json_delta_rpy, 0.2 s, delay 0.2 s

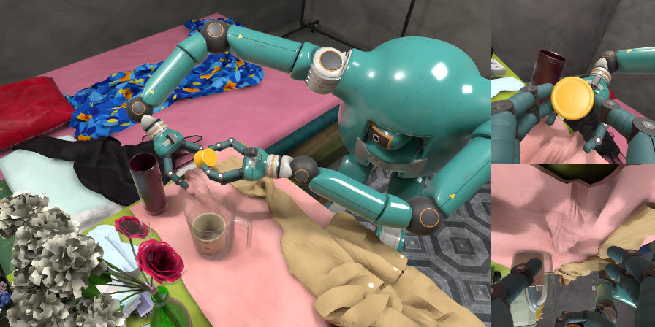R 442 -474 72, 11 77 -63, -98 17 4, 77, tips 0 -46 146, 12 48 148, -12 47 147. L 459 -400 180, 24 -97 -5, -91 -25 33, 41, tips 0 29 145, 12 -30 147, -12 -29 147. Camera 1004 -11 835, -62 -33 -71, -46 89 -1

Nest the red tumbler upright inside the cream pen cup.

{"right": {"position": {"x": 0.1, "y": -21.0, "z": 24.6}, "rotation": {"roll": 1.5, "pitch": -1.3, "yaw": -7.3}, "grip": 0.71}, "left": {"position": {"x": 26.3, "y": 4.4, "z": 35.9}, "rotation": {"roll": 0.1, "pitch": 2.0, "yaw": 1.2}, "grip": 0.21}}
